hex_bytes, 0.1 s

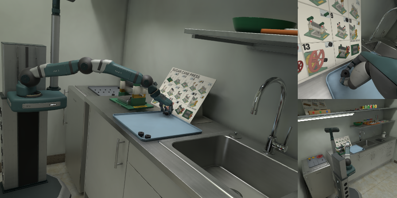R 163 441 1432, 19 92 34, 88 0 -48, 10, tips 15 30 124, 15 65 125, 7 44 71. Base. Camera 1371, 3 25 97, 99 -12 0

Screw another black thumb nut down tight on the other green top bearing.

81E8017BC800800800FFF800800800800800800800800800800800800
